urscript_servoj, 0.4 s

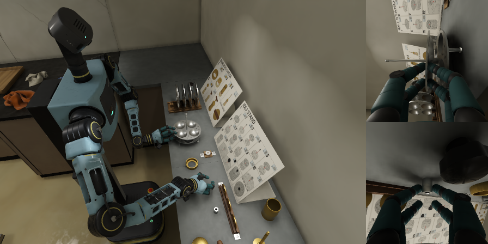R joints 16 60 -51 100 43 -21 -78, 503 -240 35, 62 37 -69, -51 86 0, 18, tips 19 -17 131, 19 17 131, -19 17 131, -19 -17 131. L joints 15 25 -92 90 108 96 -65, 382 105 64, 98 19 0, 0 0 -100, 0, tips 18 6 130, 19 -7 131, -19 -8 131, -19 6 131. Torso joints 830. Base. Camera 349 -734 945, 8 72 -69, 99 -15 -5
servoj([0.2738, 1.0425, -0.8926, 1.7451, 0.7497, -0.3733, -1.3601]) # right
rq_move(215) # right
set_thumb([0.019, -0.017, 0.131]) # right
set_index([0.019, 0.017, 0.131]) # right
set_middle([-0.019, 0.017, 0.131]) # right
set_ring([-0.019, -0.017, 0.131]) # right
servoj([0.2574, 0.4374, -1.6071, 1.5683, 1.8832, 1.6703, -1.1363]) # left
rq_move(255) # left
set_thumb([0.018, 0.006, 0.130]) # left
set_index([0.019, -0.007, 0.131]) # left
set_middle([-0.019, -0.008, 0.131]) # left
set_ring([-0.019, 0.006, 0.131]) # left
set_torso([0.830])
set_base([0.000, 0.000, 0.0000])

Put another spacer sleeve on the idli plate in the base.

servoj([0.2764, 1.0456, -0.8951, 1.7435, 0.7557, -0.3706, -1.3637]) # right
rq_move(214) # right
set_thumb([0.019, -0.017, 0.132]) # right
set_index([0.019, 0.016, 0.131]) # right
set_middle([-0.019, 0.012, 0.131]) # right
set_ring([-0.019, -0.012, 0.131]) # right
servoj([0.2568, 0.4389, -1.6072, 1.5686, 1.8836, 1.6701, -1.1359]) # left
rq_move(221) # left
set_thumb([0.018, 0.016, 0.130]) # left
set_index([0.019, -0.017, 0.131]) # left
set_middle([-0.019, -0.015, 0.131]) # left
set_ring([-0.019, 0.016, 0.131]) # left
set_base([0.000, 0.000, 0.0001])
